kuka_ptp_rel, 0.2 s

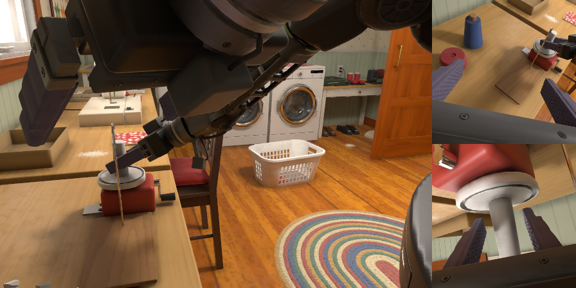R joints -59 77 -60 96 152 31 -117, 727 35 116, 82 28 -50, -33 94 0, 54. L joints 23 -37 -7 147 46 29 92, 417 300 316, 81 -20 -55, -25 -97 -2, 110. Torso joints 527. Camera 209 475 377, 50 -81 -32, -85 -52 0

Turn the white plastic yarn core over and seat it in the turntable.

R: PTP_REL {A1 -0.33, A2 -0.29, A3 -0.12, A4 0.58, A5 -0.09, A6 0.13, A7 -0.04}
